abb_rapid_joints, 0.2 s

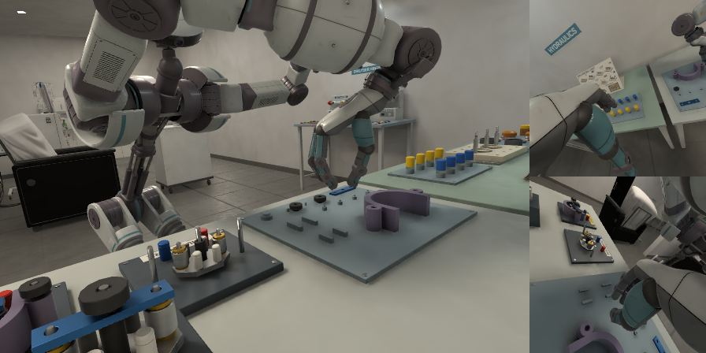R joints 145 20 -120 78 -49 107 26, 733 -112 90, 0 -1 -100, -92 -40 0, 17, tips 22 40 152, 33 78 154, 9 78 153. L joints 123 78 -43 126 90 -102 44, 539 380 347, 0 0 -100, -100 0 0, 119, tips 22 14 152, 30 -130 154, 6 -130 154. Torso joints 334. Camera 941 -677 241, -55 80 -23, 83 55 -7
T_ROB_R: MoveAbsJ [145.1,20.0,-120.3,78.1,-49.2,107.2,25.8], vmax, fine, tool0;
T_ROB_R: g_MoveTo 16.8;
T_ROB_R: Set_thumb [21.9,40.5,151.7];
T_ROB_R: Set_index [33.1,77.7,153.8];
T_ROB_R: Set_middle [9.1,77.7,152.8];
T_ROB_L: MoveAbsJ [122.7,78.5,-43.1,125.6,89.6,-101.9,44.0], vmax, fine, tool0;
T_ROB_L: g_MoveTo 119.0;
T_ROB_L: Set_thumb [21.5,13.6,151.9];
T_ROB_L: Set_index [29.9,-129.6,153.6];
T_ROB_L: Set_middle [5.8,-130.1,154.5];
Set_torso [334.5];

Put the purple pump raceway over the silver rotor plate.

T_ROB_R: MoveAbsJ [143.0,18.0,-119.7,71.3,-41.0,103.8,39.6], vmax, fine, tool0;
T_ROB_R: g_MoveTo 14.7;
T_ROB_R: Set_thumb [22.1,39.8,151.9];
T_ROB_R: Set_index [33.6,78.4,154.0];
T_ROB_R: Set_middle [9.0,78.3,153.4];
T_ROB_L: MoveAbsJ [122.6,78.6,-43.1,125.6,89.7,-101.7,44.0], vmax, fine, tool0;
